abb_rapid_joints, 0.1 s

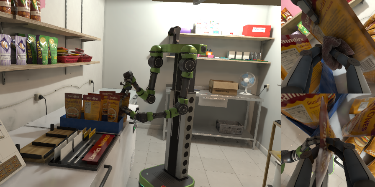R joints 6 1 139 47 -112 103, 470 -177 1081, 42 1 -91, 3 -100 0, 0, tips 0 -8 148, 12 2 145, -12 5 148. L joints -23 -3 86 82 -62 -51, 480 -138 984, 49 -81 32, -48 -56 -68, 0, tips 0 11 145, 12 -7 147, -12 -6 147. Torso joints 680. Base. Camera 1457 1576 1477, -55 -82 -17, -83 55 6
T_ROB_R: MoveAbsJ [5.5,1.0,138.7,46.7,-111.9,102.7], vmax, fine, tool0;
T_ROB_R: g_MoveTo 0.0;
T_ROB_R: Set_thumb [0.0,-7.8,147.5];
T_ROB_R: Set_index [11.5,1.8,145.0];
T_ROB_R: Set_middle [-11.5,5.5,147.6];
T_ROB_L: MoveAbsJ [-23.2,-3.4,85.5,81.7,-61.9,-51.0], vmax, fine, tool0;
T_ROB_L: g_MoveTo 0.1;
T_ROB_L: Set_thumb [0.0,10.7,144.6];
T_ROB_L: Set_index [11.5,-7.0,147.5];
T_ROB_L: Set_middle [-11.5,-6.0,147.1];
Set_torso [680.4];
Set_base [0.0,0.0,0.0];

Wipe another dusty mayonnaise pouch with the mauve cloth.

T_ROB_R: MoveAbsJ [5.5,1.2,139.0,47.1,-112.2,103.2], vmax, fine, tool0;
T_ROB_R: Set_thumb [0.0,17.7,133.1];
T_ROB_R: Set_index [11.5,-12.7,138.0];
T_ROB_R: Set_middle [-11.5,-12.4,138.2];
T_ROB_L: MoveAbsJ [-27.3,-8.0,91.8,81.1,-53.7,-47.7], vmax, fine, tool0;
T_ROB_L: g_MoveTo 0.0;
T_ROB_L: Set_thumb [0.0,-10.3,133.8];
T_ROB_L: Set_index [11.5,13.2,136.9];
T_ROB_L: Set_middle [-11.5,12.9,138.1];
Set_base [0.1,0.0,0.0];
